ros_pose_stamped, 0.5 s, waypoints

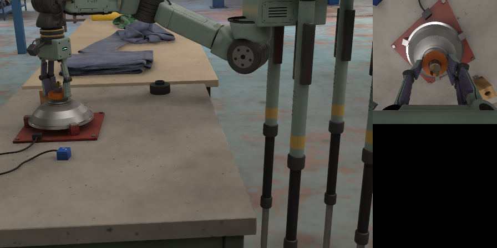R 795 95 115, 0 0 -100, 78 -63 0, 56. Base. Camera 584 1473 484, -10 -94 -33, -99 11 -2
pose: {position: {x: 0.7951, y: 0.0953, z: 0.1153}, orientation: {x: -0.903, y: -0.430, z: 0.001, w: 0.001}}
gripper: {position: 0.0564}
base: {forward: 0.0000, left: 0.0000, turn_left: 0.000}

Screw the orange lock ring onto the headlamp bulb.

pose: {position: {x: 0.7951, y: 0.0954, z: 0.1143}, orientation: {x: -0.991, y: 0.135, z: 0.000, w: 0.001}}
gripper: {position: 0.0470}
base: {forward: -0.0002, left: 0.0001, turn_left: 0.000}
